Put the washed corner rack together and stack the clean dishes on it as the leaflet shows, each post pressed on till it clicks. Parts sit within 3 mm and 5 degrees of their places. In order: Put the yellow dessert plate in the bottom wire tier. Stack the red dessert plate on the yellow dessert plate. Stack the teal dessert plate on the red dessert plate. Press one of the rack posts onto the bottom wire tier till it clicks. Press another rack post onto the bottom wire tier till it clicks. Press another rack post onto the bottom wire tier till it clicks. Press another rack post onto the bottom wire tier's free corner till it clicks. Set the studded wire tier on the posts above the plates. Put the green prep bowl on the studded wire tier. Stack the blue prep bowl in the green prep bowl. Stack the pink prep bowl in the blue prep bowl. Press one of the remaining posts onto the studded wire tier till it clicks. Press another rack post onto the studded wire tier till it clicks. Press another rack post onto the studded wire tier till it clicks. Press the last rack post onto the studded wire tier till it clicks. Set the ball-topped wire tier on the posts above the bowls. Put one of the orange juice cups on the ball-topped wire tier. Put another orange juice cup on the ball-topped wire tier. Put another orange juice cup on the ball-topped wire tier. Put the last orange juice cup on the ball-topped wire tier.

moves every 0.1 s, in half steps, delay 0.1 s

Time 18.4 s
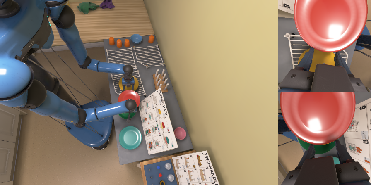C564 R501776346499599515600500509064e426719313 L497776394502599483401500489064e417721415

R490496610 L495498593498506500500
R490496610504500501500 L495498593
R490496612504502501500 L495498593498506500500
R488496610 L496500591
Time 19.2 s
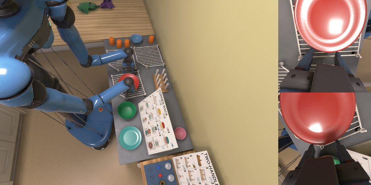C564 R497779387500599515600500503064e434715328 L495779435501599483400500494064e419721418

R496520520 L498524502
L499508494500502500500
R500496510
hold
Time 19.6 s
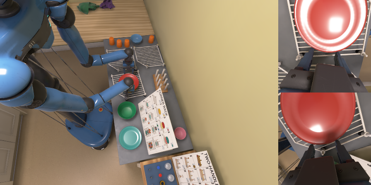C564 R497783389500599516600500503064e435714330 L495783437501599484400500495064e420721418

hold
R500508512 L499512494
R499520514 L499524494
R500520512 L499524494
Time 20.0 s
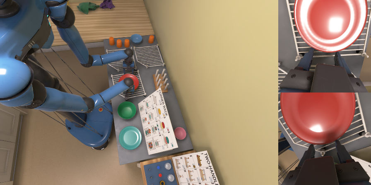C564 R497785389500599516600500503064e435714330 L495785437501599484400500495064e420721418

R500514510 L499518494496502499500
R499506506 L498510498
R498500500 L497502504
R499498492502498500500 L498498510
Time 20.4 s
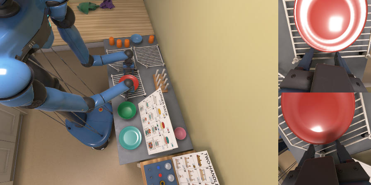C564 R497788389500599517600500503064e436714331 L495788438501599483400500496064e420721419

R500496488 L500494512
R499484492 L499482508
R501466496 L500466502
R501454492 L499454494
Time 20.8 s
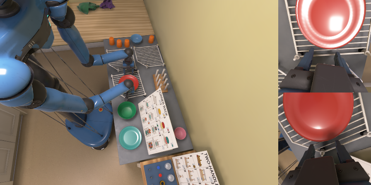C564 R497786387500598517600500504064e435714329 L495785439501598483400500496064e421721419

R501452482 L499450484
R503466460500498500500 L501466460500498500500
R506486436 L504486436
R507498416500498500500 L503498415
